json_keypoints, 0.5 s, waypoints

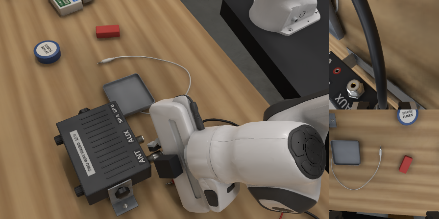R 608 -322 288, 9 9 -99, 9 -99 -9, 80. L 600 28 56, 50 -54 -67, -6 76 -65, 27. Camera 714 293 619, -24 -52 -82, -92 38 3
{"right": {"points": [596.5, -333.2, 406.4, 603.2, -272.3, 291.8, 612.3, -371.5, 283.2]}, "left": {"points": [539.7, 93.5, 137.0, 598.3, 46.2, 40.7, 601.2, 10.6, 71.5]}}

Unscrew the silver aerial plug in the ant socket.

{"right": {"points": [596.7, -332.9, 406.4, 603.5, -271.9, 291.8, 612.6, -371.1, 283.2]}, "left": {"points": [543.4, 43.9, 162.0, 597.0, 49.9, 52.2, 600.8, 3.9, 61.7]}}
